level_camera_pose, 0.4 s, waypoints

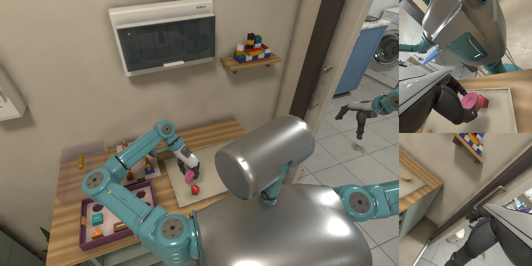R 556 571 662, 0 100 0, -19 0 98, 96, tips 15 -12 123, 21 106 124, 4 106 125. L -61 726 565, 1 100 1, -88 0 47, 19, tips 15 -23 124, 15 -68 125, 6 -45 62. Base. Camera 826, -2 66 75, 100 3 0
R639643415500600500481500598096t500500500i500500500m500500500 L485681391501600501412500547019t500500500i500500500m500500500 B500500500

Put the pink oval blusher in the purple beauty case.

L456682378500600500441500581004t500489498i501510497
